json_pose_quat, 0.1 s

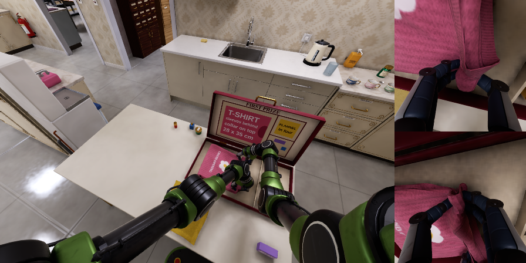R 604 -365 30, 7 10 -99, -56 -82 -12, 11, tips 0 -19 144, 12 9 146, -12 8 147. L 435 -276 31, 10 14 -99, -45 -87 -17, 4, tips 0 15 143, 12 -6 145, -12 -6 145. Base. Head -6 49. Camera 110 -10 937, 66 -6 -75, -10 -100 0
{"right": {"position": [0.604, -0.365, 0.030], "rotation": [0.057, -0.954, 0.293, -0.018], "gripper": 0.011, "thumb": [0.000, -0.019, 0.144], "index": [0.012, 0.009, 0.146], "middle": [-0.012, 0.008, 0.147]}, "left": {"position": [0.435, -0.276, 0.031], "rotation": [0.079, -0.968, 0.238, -0.031], "gripper": 0.004, "thumb": [0.000, 0.015, 0.143], "index": [0.012, -0.006, 0.145], "middle": [-0.012, -0.006, 0.145]}, "base": [0.000, 0.000, 0.000], "head": [-0.099, 0.851]}

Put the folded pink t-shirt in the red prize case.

{"right": {"position": [0.604, -0.365, 0.026], "rotation": [0.057, -0.954, 0.293, -0.013], "gripper": 0.000, "thumb": [0.000, 0.007, 0.131], "index": [0.012, -0.011, 0.135], "middle": [-0.012, -0.016, 0.134]}, "left": {"position": [0.434, -0.273, 0.027], "rotation": [0.080, -0.968, 0.238, -0.027], "gripper": 0.000, "thumb": [0.000, -0.008, 0.131], "index": [0.012, 0.013, 0.135], "middle": [-0.012, 0.014, 0.135]}}
